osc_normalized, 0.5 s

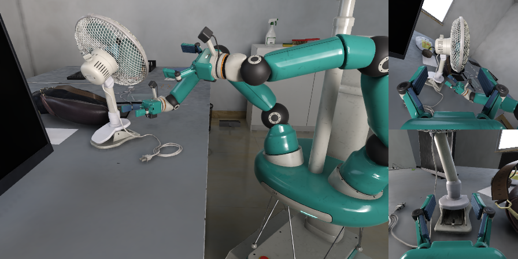R 519 -547 93, 98 16 8, 16 -99 0, 72. L 531 -245 321, 34 -94 5, -81 -27 52, 96. Camera 997 373 429, -61 -70 -38, -75 66 0

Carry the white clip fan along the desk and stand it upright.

[0.474, 0.074, 0.014, 0.000, 0.000, 0.000, -0.49, 0.000, 0.000, 0.000, 0.000, 0.000, 0.000, -1.00]
